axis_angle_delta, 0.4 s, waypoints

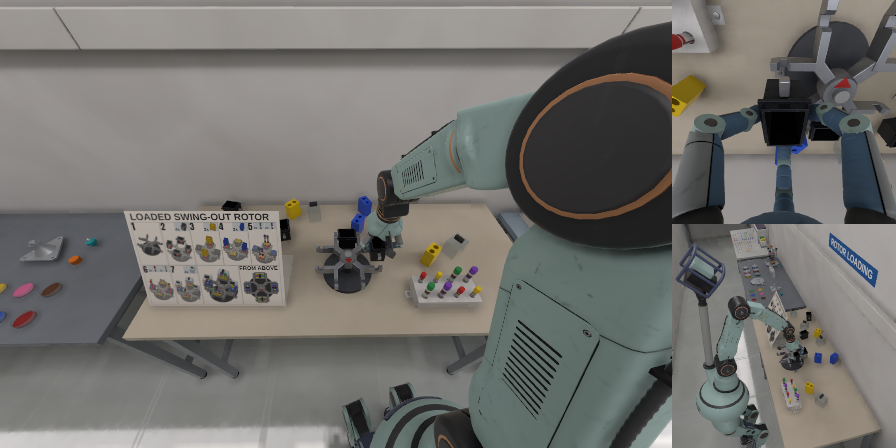R 426 -48 154, 20 -4 -98, 69 72 11, 48, tips 0 -32 146, 28 16 146, -27 16 146. Base. Camera 51 188 683, 66 -18 -73, -27 -96 0

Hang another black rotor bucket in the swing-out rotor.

position: 0.1 -0.1 -3.0; rotation: 0.72 -0.69 -0.02 1.0; gripper: 3.3; thumb: 0.0 0.5 -0.1; index: -0.7 -0.4 -0.2; middle: 0.5 -0.3 -0.1
